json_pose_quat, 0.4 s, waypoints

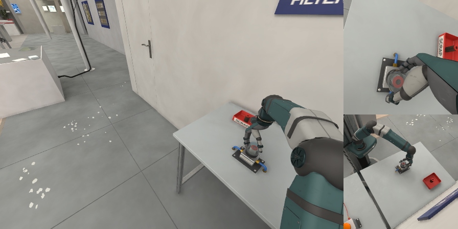R 592 71 93, -50 -34 -80, 66 45 -60, 77, tips 16 1 125, 22 93 125, 4 93 125. Base. Camera 16 215 626, 69 39 -61, 49 -87 0
{"arm": {"position": [0.592, 0.071, 0.093], "rotation": [0.148, -0.443, -0.838, 0.281], "gripper": 0.077, "thumb": [0.016, 0.001, 0.125], "index": [0.022, 0.093, 0.125], "middle": [0.004, 0.093, 0.125]}, "base": [0.000, 0.000, 0.000]}

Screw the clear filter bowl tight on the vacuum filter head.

{"arm": {"position": [0.588, 0.072, 0.094], "rotation": [0.003, -0.012, -0.948, 0.317], "index": [0.022, 0.092, 0.125]}}
